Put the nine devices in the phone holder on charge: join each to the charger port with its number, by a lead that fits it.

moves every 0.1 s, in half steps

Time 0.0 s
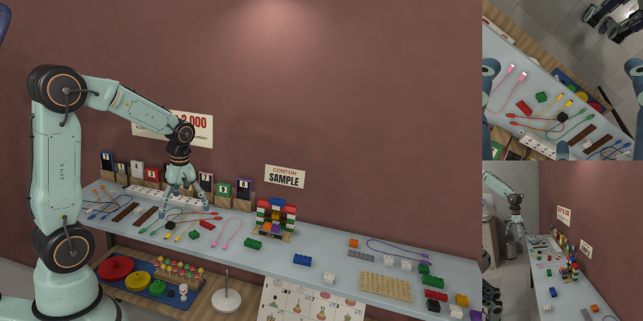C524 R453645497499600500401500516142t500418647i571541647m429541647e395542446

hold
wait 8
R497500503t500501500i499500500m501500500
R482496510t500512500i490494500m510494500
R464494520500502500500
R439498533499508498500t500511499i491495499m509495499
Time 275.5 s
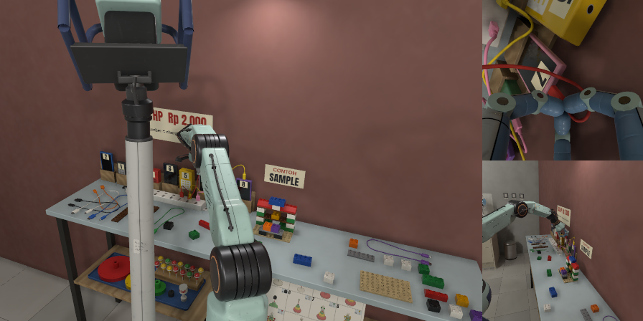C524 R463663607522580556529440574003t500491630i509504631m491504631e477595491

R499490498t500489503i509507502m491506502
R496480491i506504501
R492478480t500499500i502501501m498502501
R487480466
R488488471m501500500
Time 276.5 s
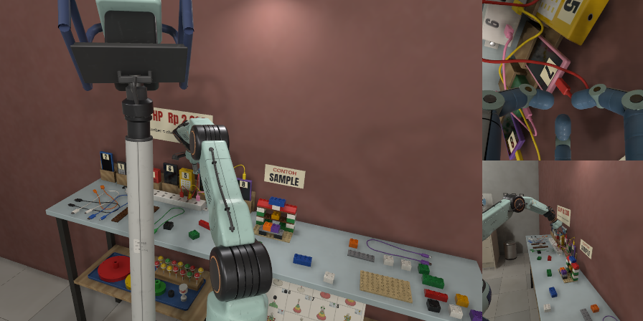C524 R461658600522580556529440574023t500481633i517510633m484510633e476585486

R499494434
R511496418
R531498404493500503500
R551502397486500505500
R565506400478502507500
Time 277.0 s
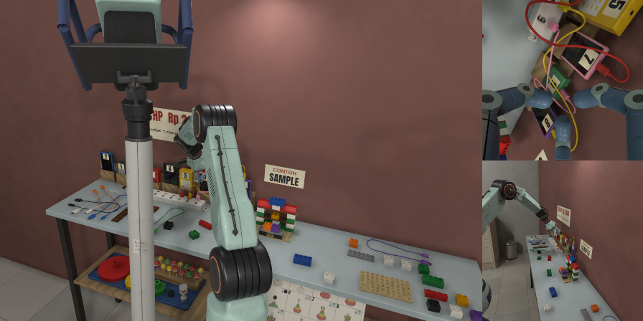C524 R467657577520582554529443576026t500479633i519511633m482511633e482566471

R571508406471502510500
R581508408466500513500
R584510413462500514500
R587510418459500515500
R589512420457500517500
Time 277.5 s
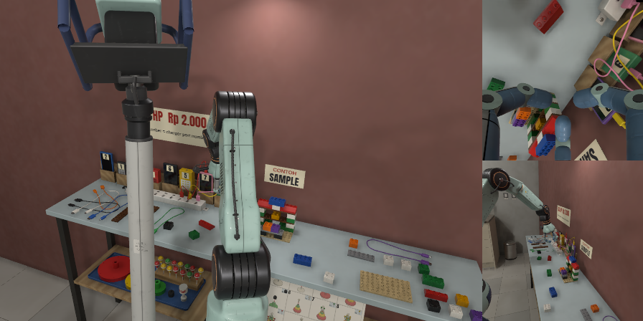C524 R488660552510596527535471589026t500479633i519511633m482511633e495556460

R592512425455500516500
R593512427455500516500
R595514428457500517500
R598516431459500517500
R598518433461500516500
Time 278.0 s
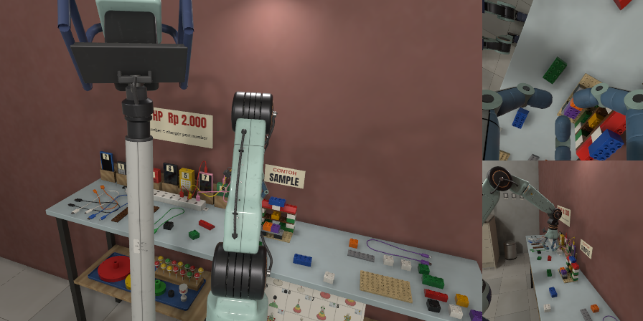C524 R512663530495599489536512593026t500479633i519511633m482511633e506557462

R599520435462500514500
R597522438467498511500
R589524443473498508500
R575522454482500506500
R560522465489500504500
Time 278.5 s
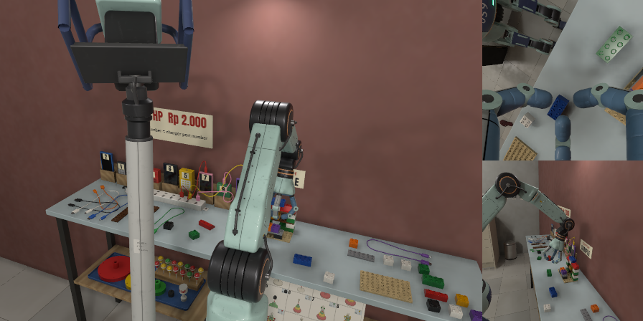C524 R536669514485592464533539586026t500479633i519511633m482511633e519564467

R543522475
R528520484
R514512493
hold
hold
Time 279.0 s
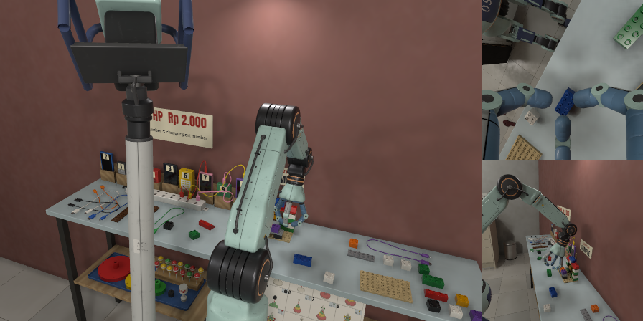C524 R543672510485591462533541585026t500479633i519511633m482511633e523565468

hold
hold
B500502500
B501504500
R498500500 B501505500
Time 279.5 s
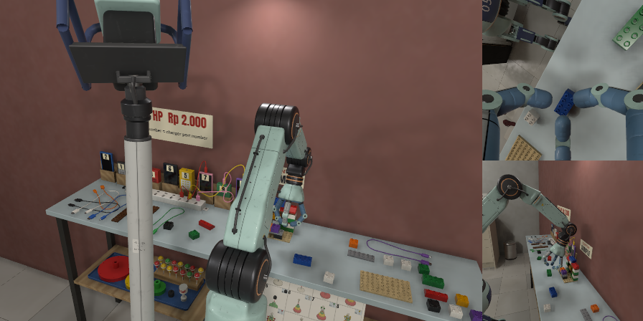C524 R542672510485591462533540585026t500479633i519511633m482511633e522565468

B501506500
B502508500
B503510500
B503512500
B503513500
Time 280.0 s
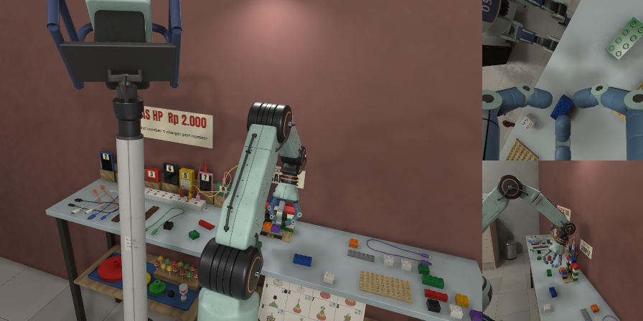C524 R537672512485591462533541585026t500479633i519511633m482511633e517565470

B503515500
B503516500
B503518500
B504520500
B505521500
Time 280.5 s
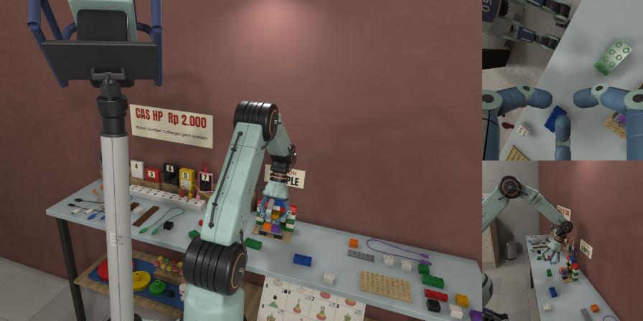C524 R528672515485591462533540585026t500479633i519511633m482511633e508565474

B505522500
B505524499
B505526499
B505526500
B506527500
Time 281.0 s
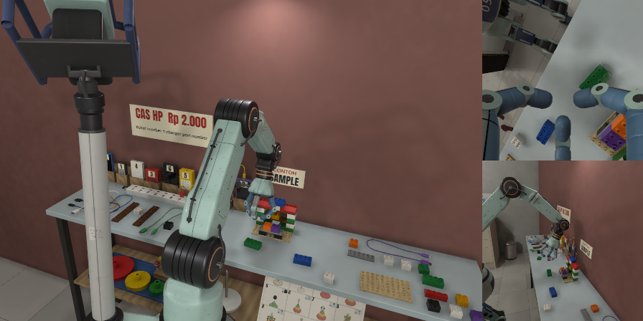C524 R515672520485591462533540585026t500479633i519511633m482511633e496565478

B507529500
B507530500
B506531500
B506533500
B507534500
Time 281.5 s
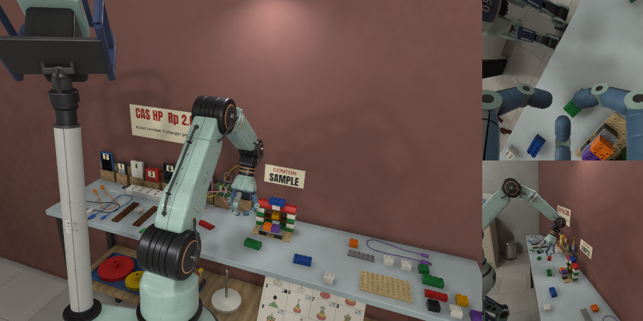C524 R499672527485591462533540585026t500479633i519511633m482511633e480565484

B508534500
B508535499
B508536499
B507536500
B508537500
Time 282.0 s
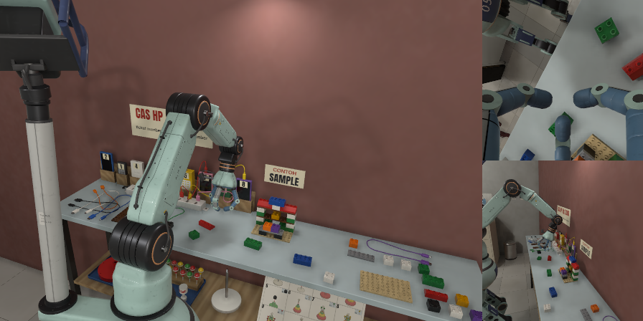C524 R480672534485591462533541585026t500479633i519511633m482511633e462565492

B508539500
B508539500
B508540500
B509540500
B509540499
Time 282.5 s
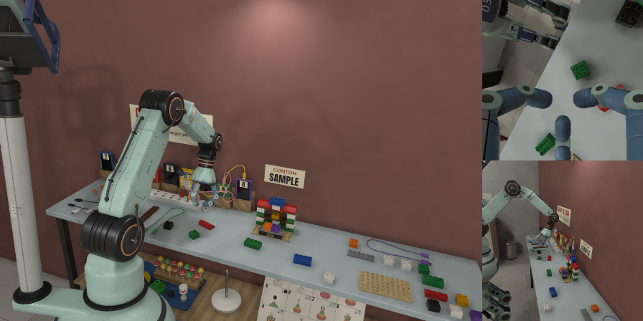C524 R460672542485591462533540585026t500479633i519511633m482511633e442565500

B509541499
B509541500
B508540500
B508541500
B509542500
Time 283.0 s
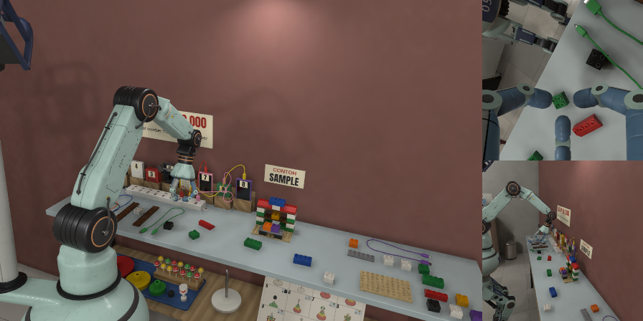C524 R439672550485591462533541585026t500479633i519511633m482511633e420565508

B509541500
B509541499
B509541499
B509541500
B508540500
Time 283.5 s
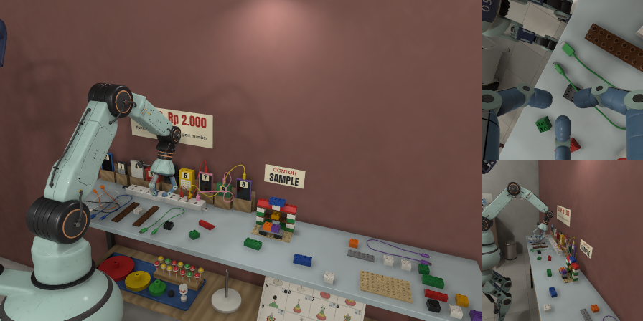C524 R418672559485591462533541585026t500479633i519511633m482511633e399565516

B508540500
B508540500
B509540500
B509538500
B508538500
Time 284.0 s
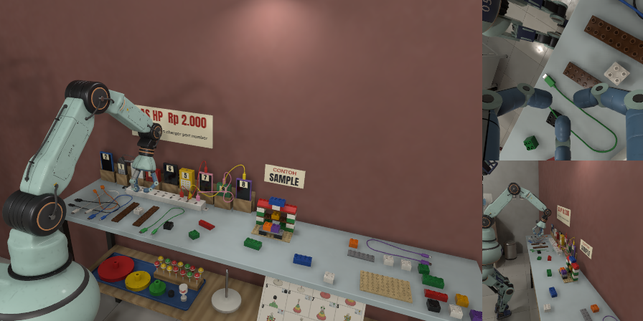C524 R397672567485591462533541585026t500479633i519511633m482511633e379565524

B508537499
B508536499
B507536500
B507535500
B507533500
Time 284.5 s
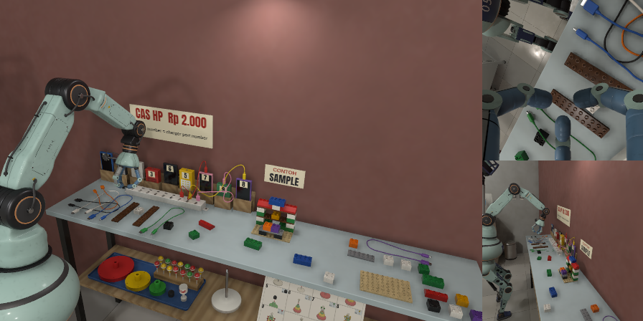C524 R379672574485591462534540585026t500479633i519511633m482511633e360565532

B507533500
B507532500
B507531500
B506529500
B506528499
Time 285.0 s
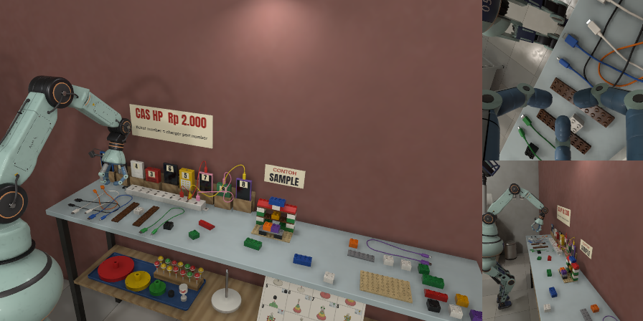C524 R363672580485591462534541585026t500479633i519511633m482511633e344565538

B506527499
B505526500
B505524500
B505523500
B505521500
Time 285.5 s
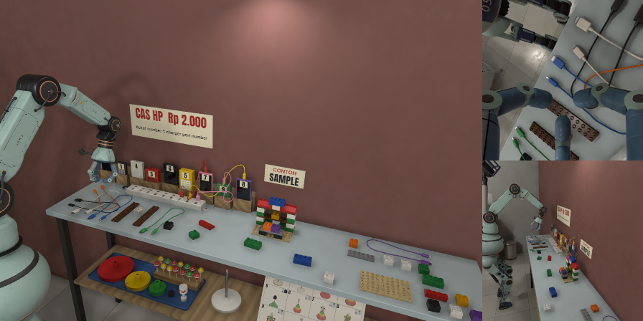C524 R350672585485591462534541585026t500479633i519511633m482511633e331565543

B504520500
B504519500
B504517500
B503515500
B503514500
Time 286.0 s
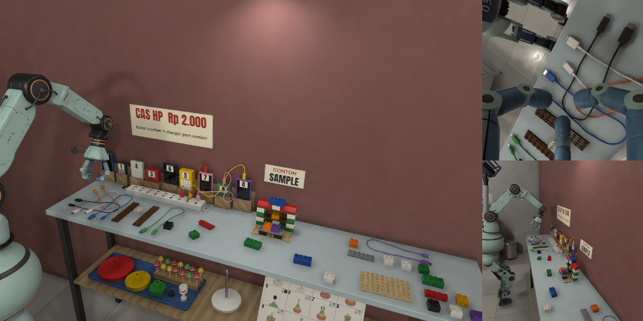C524 R342672589485591462534541585026t500479633i519511633m482511633e322565547

B502512500
B502511500
B502509500
B502507500
B501505500
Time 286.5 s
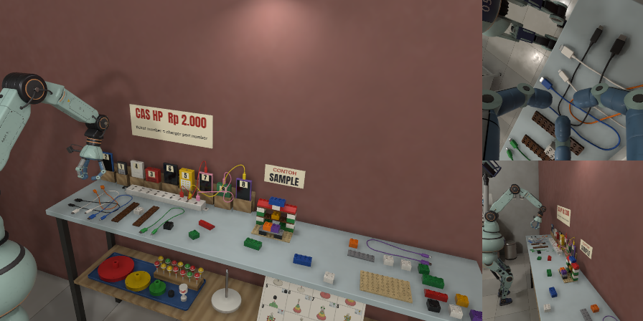C524 R337672591485591462534541585026t500479633i519511633m482511633e316565549

B501504500
hold
hold
hold
hold
